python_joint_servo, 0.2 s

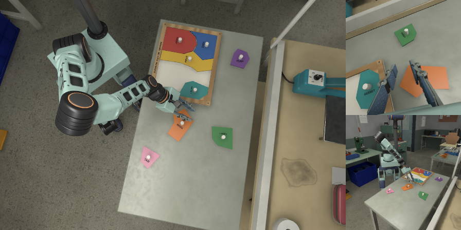R joints 22 52 53 143 27 -48 123, 443 232 77, 58 35 -74, 52 -85 1, 39. Torso joints 375. Camera 570 21 1164, -15 13 -98, 63 78 1
arm.servo_j([0.383, 0.911, 0.925, 2.490, 0.473, -0.840, 2.155])
arm.gripper.move(0.039)
torso.move(0.375)

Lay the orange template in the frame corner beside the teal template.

arm.servo_j([0.549, 0.885, 0.910, 2.484, 0.292, -0.610, 2.061])
